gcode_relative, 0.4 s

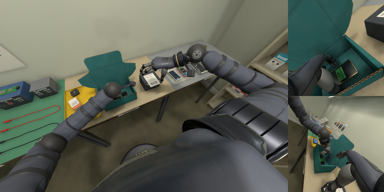R 420 -241 199, 22 31 -93, 53 76 38, 96, tips 15 -12 123, 23 106 124, 6 106 125, -10 40 66, -21 39 60. L 517 -50 29, 1 1 -100, -100 4 -1, 66, tips 15 -6 124, 24 -87 125, 6 -87 125, -10 -41 65, -21 -39 59. Base. Camera 113 -33 568, 49 -26 -83, -47 -88 0

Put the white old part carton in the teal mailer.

T2 G91 G1 X-9.6 Y19.2 Z75.4 A0.1 B-0.7 C-4.0 S66.4
T2 M100 (ring) 0.0 1.1 0.1
